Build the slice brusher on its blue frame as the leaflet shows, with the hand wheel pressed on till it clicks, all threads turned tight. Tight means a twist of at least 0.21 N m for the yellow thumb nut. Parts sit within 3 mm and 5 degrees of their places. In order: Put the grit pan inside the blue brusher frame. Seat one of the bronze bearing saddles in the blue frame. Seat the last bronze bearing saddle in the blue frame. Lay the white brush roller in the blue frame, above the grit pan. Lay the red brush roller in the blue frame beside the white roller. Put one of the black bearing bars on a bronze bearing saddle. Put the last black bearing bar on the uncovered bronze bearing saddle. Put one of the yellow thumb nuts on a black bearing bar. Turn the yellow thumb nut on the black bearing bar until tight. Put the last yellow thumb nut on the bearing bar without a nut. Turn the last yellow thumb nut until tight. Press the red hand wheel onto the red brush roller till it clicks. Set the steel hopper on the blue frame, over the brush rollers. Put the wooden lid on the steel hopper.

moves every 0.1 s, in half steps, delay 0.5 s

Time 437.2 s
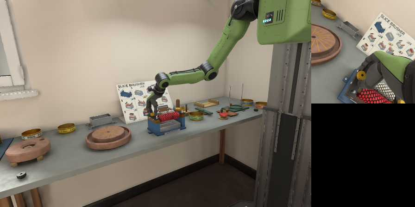C514 R494576504501600498431502572031t513524625i524570625m506570625r490540561e581518513

hold
hold
Rt500506500i500496500m500497501r500500501
Ri500495500m500496501
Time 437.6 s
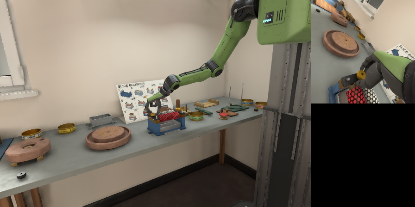C514 R495576504492599510405489530031t515524625i524570625m506570625r490540565e588515521

Rt500506500i500497500m500496500
R502500499t500502499m500499499
Rt501508498i499495499m500497499r500500499
Rt502514496i499492498m500493498r500500497
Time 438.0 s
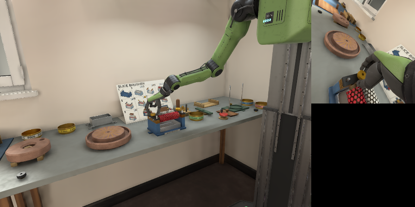C514 R494576504492599509405489530030t515524625i524570625m506570625r490540565e589515522

R500500500498508499500t502518495i499490497m500491497
R499498502487546491500t502517495i499490497r500500497
R497498503477588485500m500491497r500500497
R495498504475612484500r500500497
R496498501478618487500t501518494r500500497
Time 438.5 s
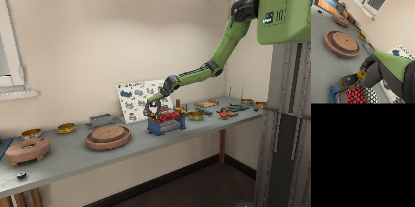C514 R495576504492599509405489530023t515529624i524568626m506567626r490540565e589515522

R499498502483618490500
R498498501490610492500t502519494m500493498r500501497
R499498498496570495500
R499498498499528496500t502514496i499495499m500497499r500501498
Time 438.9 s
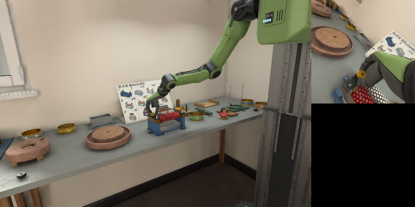C514 R494576504501600498432503574022t515529625i524566625m506565625r490540561e581518513

Rt502516496i499494499m500495499r500501498
R499500498t502514496i499495499m500496499
Rt502511497i499496499m500497499
R499500498500498500500t500504499i500499500m500499500r500500501
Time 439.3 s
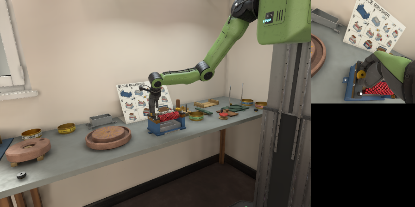C514 R494576504501599488498512599022t514529625i524566625m506565625r490541558e567517501

R499500498501496502500t500499500i500501500m500501500
R499500496499492502500t500498500i500502500m500502500
R499500496501484502500t500497500i500503500m500504500
R499500498503450503500i500503500
R499502498507412504500t500497500r500499501
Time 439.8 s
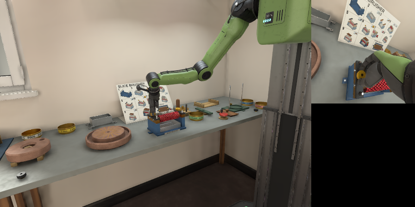C514 R494576504501599488500512599023t515528625i524566625m506565625r490542556e566517500

R503502497514392506500i499500500r500499504
R505500496520388511500t500499499r500499505
R505502495523388515500t500500499r500499506
R505504495526396518500r500499505
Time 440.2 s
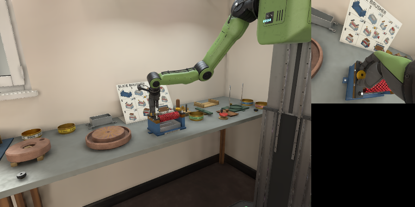C514 R494576504501599488490512599029t515525625i525569625m506568625r490542557e570518503

R505502495516432512500t500501500
hold
R499502498501496502500
hold
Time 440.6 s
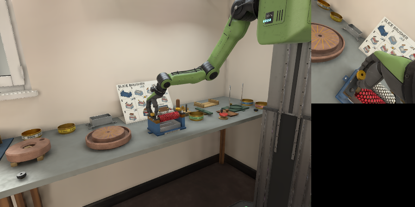C514 R494576504502600498431502572032t514523625i524570625m506570625r490541560e581518513

R500500500
Rt500504500i500496500m500496500r500500501
Ri500495500
Rt500504500i500499500m500499500
